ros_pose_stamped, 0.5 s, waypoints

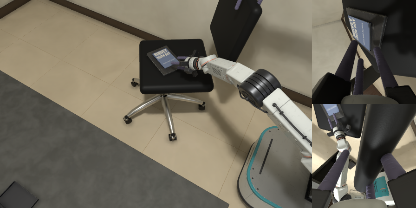R 601 -252 907, 8 6 -99, 7 -100 -6, 74. L 853 -116 549, 82 -18 -54, -53 11 -84, 49. Camera 457 776 1514, 29 -49 -82, -85 -52 0
right_pose: {position: {x: 0.6012, y: -0.2517, z: 0.9074}, orientation: {x: -0.998, y: -0.034, z: -0.043, w: 0.029}}
right_gripper: {position: 0.0739}
left_pose: {position: {x: 0.8528, y: -0.1158, z: 0.5488}, orientation: {x: -0.551, y: 0.683, z: -0.373, w: 0.301}}
left_gripper: {position: 0.0487}

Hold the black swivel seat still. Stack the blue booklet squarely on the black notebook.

right_pose: {position: {x: 0.5993, y: -0.2527, z: 0.9152}, orientation: {x: -0.998, y: -0.033, z: -0.043, w: 0.030}}
right_gripper: {position: 0.1139}
left_pose: {position: {x: 0.8178, y: -0.1097, z: 0.6082}, orientation: {x: -0.553, y: 0.682, z: -0.372, w: 0.302}}
left_gripper: {position: 0.0938}
